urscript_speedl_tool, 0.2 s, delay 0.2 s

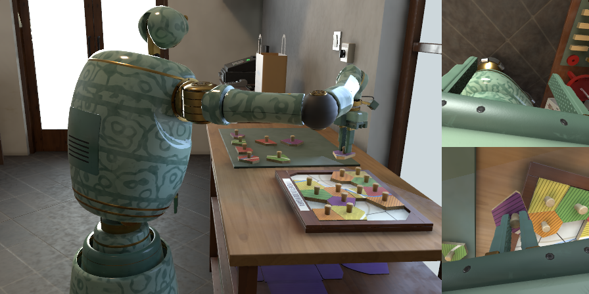R 390 352 1227, 0 100 0, 50 0 -87, 14. L -242 752 1620, 0 100 -1, 100 0 -8, 110. Base. Camera 1243, 0 28 96, 100 -2 0

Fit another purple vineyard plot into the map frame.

speedl(in_tool([-0.112, 0.204, 0.009, -0.01, 0.01, 0.72]), a=5) # right
rq_move(254) # right
speedl(in_tool([0.000, 0.000, 0.000, 0.00, 0.00, 0.00]), a=5) # left
rq_move(0) # left
set_base([0.000, 0.000, 0.00])
